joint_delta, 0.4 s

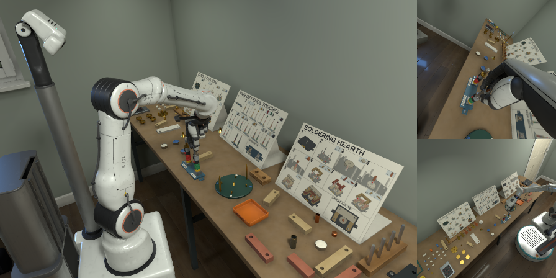R joints -36 6 110 26 57 -93, 407 409 165, -1 0 -100, -2 100 0, 9, tips 21 51 177, 34 82 178, 9 83 178, -14 58 83, -31 58 75. Torso joints 457. Base. Camera 153 -734 827, 24 85 -48, 95 -30 -7

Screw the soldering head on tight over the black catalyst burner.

R449425586435288895491t502514496i499493498m500493497r499502497l500501498 B500500500
